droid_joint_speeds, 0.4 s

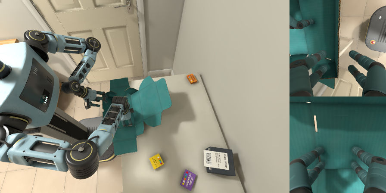R joints 87 23 -116 95 84 -63 -19, 431 -67 817, 0 0 -100, -6 100 0, 58, tips 18 -37 131, 19 37 131, -19 37 131, -19 -37 131. L joints 54 28 -99 138 26 -106 108, 284 53 869, 42 3 -91, -91 -4 -42, 46, tips 18 31 131, 19 -32 131, -19 -32 131, -19 32 131. Torso joints 717. Base. Camera 546 -388 1659, 1 48 -88, 99 -13 -6

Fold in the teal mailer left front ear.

[0.00, 0.00, 0.00, 0.00, 0.00, 0.00, 0.00, 0.42, 0.002, 0.000, -0.003, 0.000, 0.000, 0.000, 0.000, -0.002, 0.000, 0.000, 0.000, 0.000, 0.00, -0.02, -0.12, -0.04, -0.18, 0.01, 0.06, 0.72, 0.000, -0.014, 0.000, 0.000, 0.013, 0.000, 0.000, 0.013, 0.000, 0.000, -0.013, 0.000, 0.001, 0.000, 0.000, 0.000]
